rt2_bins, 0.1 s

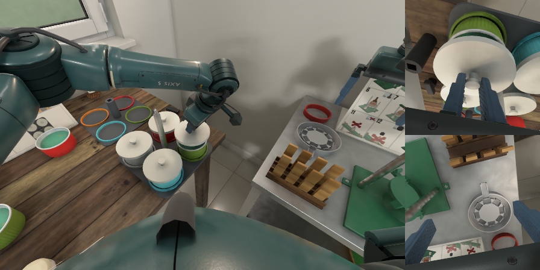R 370 -430 248, 0 0 -100, 70 71 0, 110. L 477 -18 128, 28 31 -91, -73 68 1, 20. Base. Camera 108 -9 492, 67 -7 -74, -11 -99 0

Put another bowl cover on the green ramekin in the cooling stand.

0 128 128 128 128 128 128 0 128 128 127 128 128 128 231 128 128 128
